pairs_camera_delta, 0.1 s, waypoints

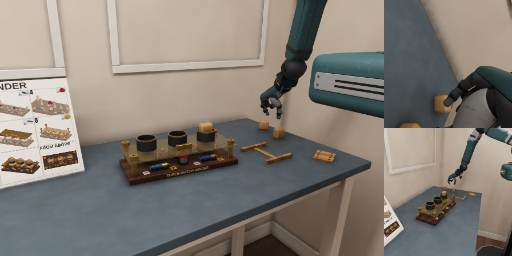R 321 -55 1102, 30 81 51, -57 -28 77, 24, tips 15 20 124, 16 74 125, 7 44 74. Base. Camera 385, 1 -95 -31

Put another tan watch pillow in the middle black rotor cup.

position x=+40 y=+16 z=+18 rotation rx=+0.8 ry=+1.1 rz=-3.2 grip=+1 thumb thumb_x=-1 thumb_y=-1 thumb_z=+0 index index_x=+0 index_y=+1 index_z=+0 middle middle_x=+0 middle_y=+0 middle_z=+0 | base forward=+0 left=+0 turn_left=+0.0
